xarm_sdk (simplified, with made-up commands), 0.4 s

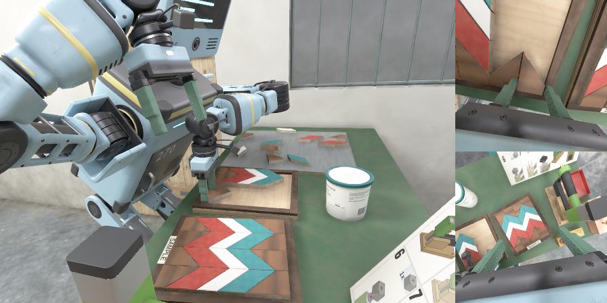R 399 -332 331, 33 -8 -94, -1 -100 8, 110. L 294 -102 46, -1 0 -100, 19 -98 0, 58. Base. Camera 670 -705 444, -42 83 -36, 90 42 -7
right.set_servo_cartesian([399.3, -331.8, 330.9, 175.2, -19.2, 1.0])
right.set_gripper_position(850)
left.set_servo_cartesian([293.5, -101.8, 46.3, 179.9, 0.7, 10.7])
left.set_gripper_position(446)
base.move(0.0, 0.0, 0.0)

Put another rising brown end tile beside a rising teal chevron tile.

left.set_servo_cartesian([294.1, -99.7, 54.3, 179.9, 0.7, 10.7])
left.set_gripper_position(529)
base.move(-0.2, -0.1, 0.0)
